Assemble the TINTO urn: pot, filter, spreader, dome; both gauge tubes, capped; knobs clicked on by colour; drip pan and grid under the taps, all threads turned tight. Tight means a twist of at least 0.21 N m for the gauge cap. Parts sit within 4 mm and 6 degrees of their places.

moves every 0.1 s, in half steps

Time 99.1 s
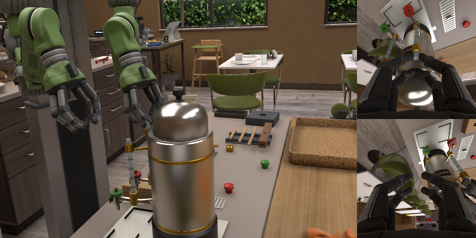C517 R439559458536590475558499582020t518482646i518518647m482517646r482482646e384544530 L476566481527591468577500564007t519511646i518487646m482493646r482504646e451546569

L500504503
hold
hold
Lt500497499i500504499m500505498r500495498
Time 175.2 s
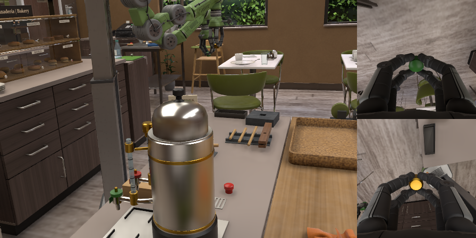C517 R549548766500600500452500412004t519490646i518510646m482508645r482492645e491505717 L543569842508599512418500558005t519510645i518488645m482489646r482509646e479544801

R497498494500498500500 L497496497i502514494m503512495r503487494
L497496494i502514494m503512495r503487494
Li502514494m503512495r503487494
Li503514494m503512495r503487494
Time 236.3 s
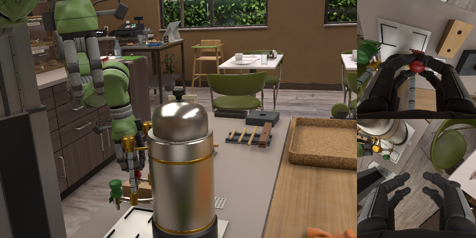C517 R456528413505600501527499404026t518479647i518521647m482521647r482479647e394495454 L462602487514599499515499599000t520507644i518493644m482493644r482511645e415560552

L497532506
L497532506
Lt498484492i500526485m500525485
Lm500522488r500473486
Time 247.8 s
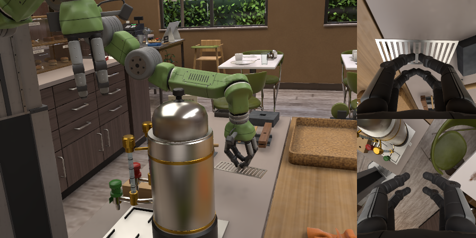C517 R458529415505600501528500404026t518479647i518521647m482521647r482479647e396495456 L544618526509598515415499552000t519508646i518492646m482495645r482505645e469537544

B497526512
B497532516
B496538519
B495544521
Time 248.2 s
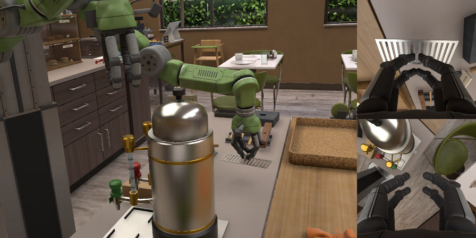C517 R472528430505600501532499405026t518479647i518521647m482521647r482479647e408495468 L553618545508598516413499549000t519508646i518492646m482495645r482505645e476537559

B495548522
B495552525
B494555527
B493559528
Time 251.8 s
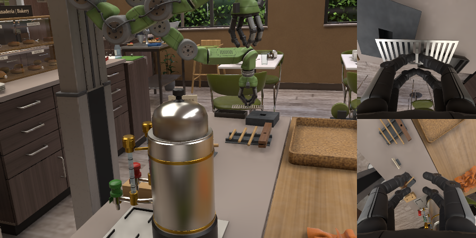C517 R555528570504600503563499422026t518479647i518521647m482521647r482479647e481495583 L582620716504598517403500523000t519508646i518492646m482495645r482505645e503546696

L432514571501518499500
L436520569500518500500
L444526560501516501500
L455528551501514501500
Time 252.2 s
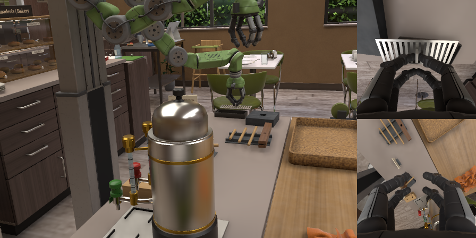C517 R554528570504600503563499422026t518479647i518521647m482521647r482479647e481495583 L569624731506598516406500535000t519508646i518492646m482495645r482505645e491554700

L469524534500510500500
L480516519501506499500
L488506508
hold
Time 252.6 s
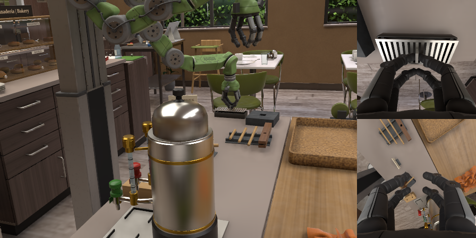C517 R555528570504600502563499422026t518479647i518521647m482521647r482479647e481495583 L565628736507598516408500540000t519508646i518492646m482495645r482505645e487556702

hold
hold
hold
hold
L500498500
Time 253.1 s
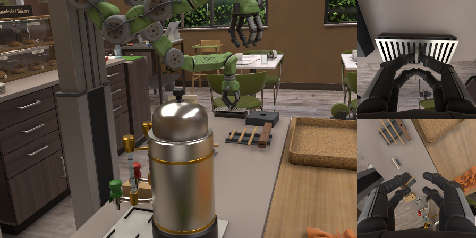C517 R555528570504600502563499422026t518479647i518521647m482521647r482479647e481495583 L565628736507598517408500540000t519508646i518492646m482495645r482505645e487556702

hold
hold
hold
L497506500499500501500
L496516502
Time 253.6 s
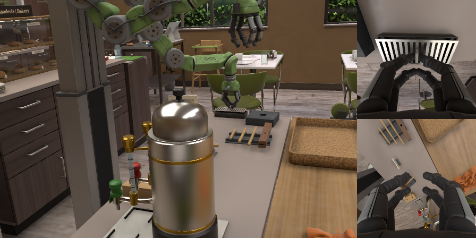C517 R555528570504600503563499422026t518479647i518521647m482521647r482479647e481495583 L565629736507598516408500540000t519508646i518492646m482495645r482505645e488555702

L496520502
L496518499
hold
L499500499
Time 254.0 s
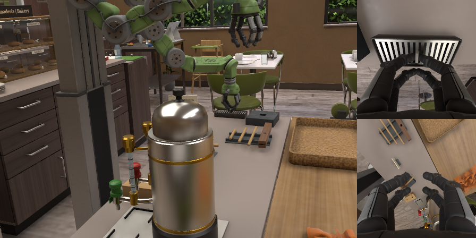C517 R555528570504600502563499422026t518479647i518521647m482521647r482479647e481495583 L565633736507598516408500540000t519508646i518492646m482495645r482505645e488555702

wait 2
Lt500488494i500517492m500517491r500483491
Lt500496499i500506498m500506498r500494498
Lt500501500i500499500m500499500r500501500
Lt500501500i500499500m500499500r500501500
Lt500502499i500499499m500499499r500501499
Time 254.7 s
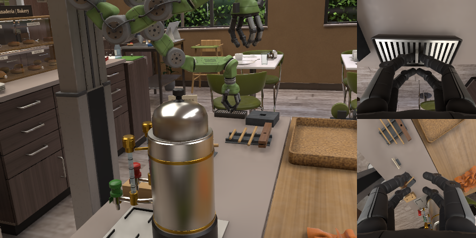C517 R554528570504600502563499422026t518479647i518521647m482521647r482479647e481495583 L565633736507598516408500540004t519510646i518490646m482493646r482507646e489555702

Lt500502499i500498499m500498499r500502499
Lt500506500i500494500m500493500r500507500
Lt500508501i500492501m500490501r500510501
Lt500506501m500491501r500509501
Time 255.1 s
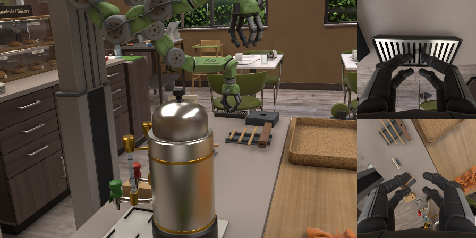C517 R555528570504600502563499422026t518479647i518521647m482521647r482479647e481495583 L565633736507598516408500540015t519516646i518485646m482487646r482513646e489555702

hold
Li500498500
L497486500
L497472500r500501500
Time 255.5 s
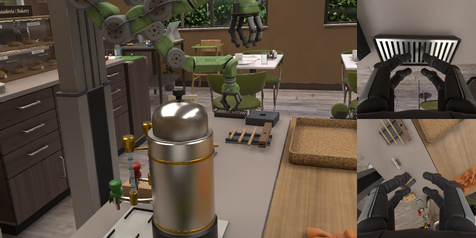C517 R555528570504600502563499422026t518479647i518521647m482521647r482479647e481495583 L565632736507598516408500540021t519519647i518482647m482482646r482518646e488555702

L499466499
L497468497
L499480499
L497492500
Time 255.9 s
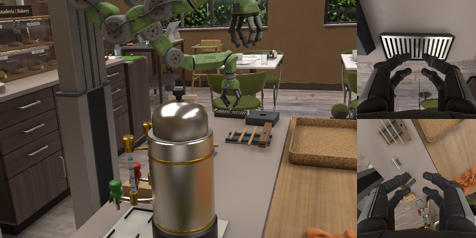C517 R554528570504600503563499422026t518479647i518521647m482521647r482479647e481495583 L565626736507598516408500540022t519519647i518481647m482482646r482519646e487555702

hold
hold
Lt500510500i500499500m500499500r500506500
Lt500515502r500510502
Lt500515502r500510502
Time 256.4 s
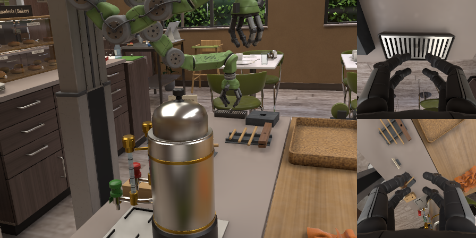C517 R555528570504600502563499422026t518479647i518521647m482521647r482479647e481495583 L565626737507598516408500540028t519525647i518481647m482481646r482522646e487555702

Lt500516501r500510502
Lt500516500r500510501
Lt500515499r500510501
Lt500511499r500510500
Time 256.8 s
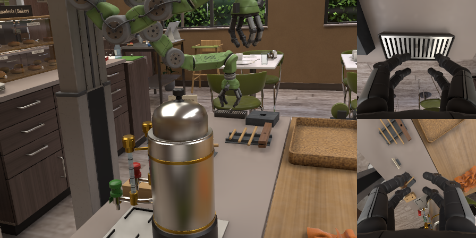C517 R555528570504600502563499422026t518479647i518521647m482521647r482479647e481495583 L565626737507598516408500540052t519548648i518480647m482481646r482536649e487555702

Lt500508500r500510500
Lr500510500
Lt500504500r500510499
Lt500504500r500510499
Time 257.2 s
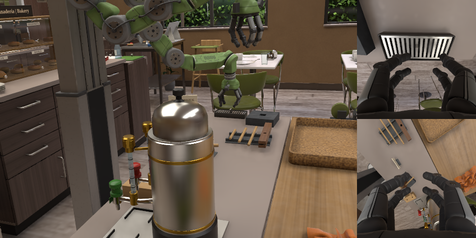C517 R555528570504600502563499422026t518479647i518521647m482521647r482479647e481495583 L565626737507598516408500540060t519556648i518480647m482481646r482548649e487555702

Lt500504500r500510499
Lt500504500r500510498
L497496497500506500500t500504500r500510498
L497492494499514501500t500504500
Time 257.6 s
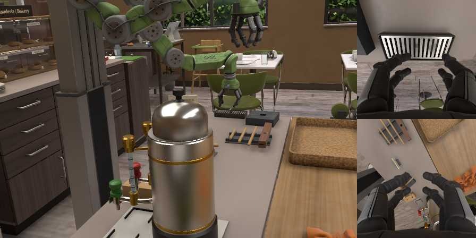C517 R555528570504600502563499422026t518479647i518521647m482521647r482479647e481495583 L565626737507598516409500540065t519561648i518480647m482481646r482559647e487555702

L494488492499526504500t500504500r500505499
L493486490500538506500t500504500r500504500
L491488486499550507500t500504499
L492486485499558507500t500505499r500503500
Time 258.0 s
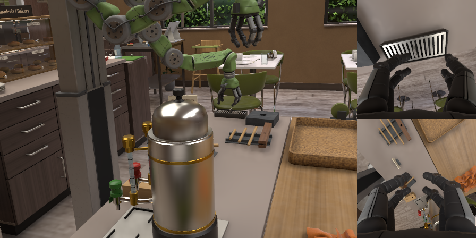C517 R555528570504600502563499422026t518479647i518521647m482521647r482479647e481495583 L564624735507599514420497560070t519567648i518480647m482481646r482566646e486556701

L491488483500560508500t500505499r500503500
L491492483502562510500r500503499
L492496485502562510500t500504499r500503499
L491502483502562510500t500504499r500503499
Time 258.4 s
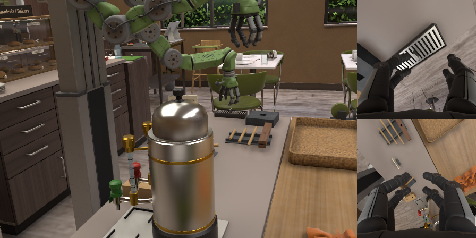C517 R554528570504600502563499422026t518479647i518521647m482521647r482479647e481495583 L563623732506599512453493588076t519572647i518480647m482481646r482569646e485556701

L491504483503560508500t500504499r500502500
L492506485503560508500t500504499r500502500
L491510486505562507500t500504499r500502500
L491514486505560507500t500504498r500502500
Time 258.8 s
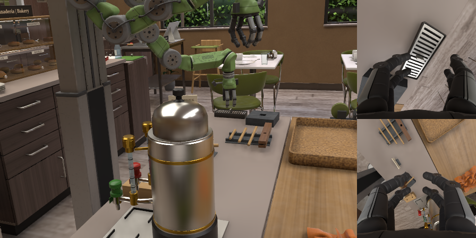C517 R555528570504600502563499422026t518479647i518521647m482521647r482479647e481495583 L561625728505599512502488599082t519578645i518480647m482481646r482573646e484556699

L492514485503554506500t500505498r500503500
L495512487503546506500t500505498r500503499
L494508492503532503500r500504499
L496504496501520501500r500504499
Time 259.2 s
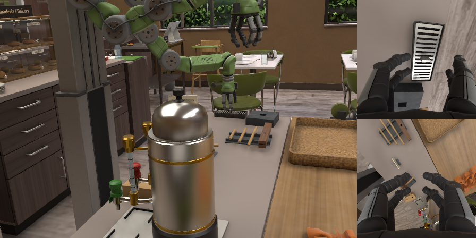C517 R555528570504600502563499422026t518479647i518521647m482521647r482479647e481495583 L560628726505599512535487593088t519584643i518480647m482481646r482577645e483557698

hold
Lr500503499
L496498499500500500500
hold
hold
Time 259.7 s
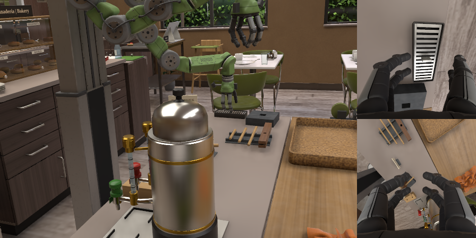C517 R555528570504600502563499422026t518479647i518521647m482521647r482479647e481495583 L560628726505599512539487591088t519585643i518480647m482481646r482581644e482557698

L500510500501500499500t500499500
L500522500
L499534499503500500500
L499540499
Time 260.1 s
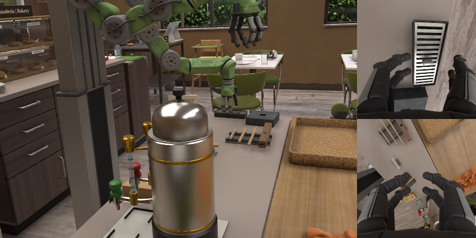C517 R554528570504600503563499422026t518479647i518521647m482521647r482479647e481495583 L560632726505599513539486591087t519583643i518480647m482481646r482581644e483557698

L496538499
L496528499
L497514500
hold
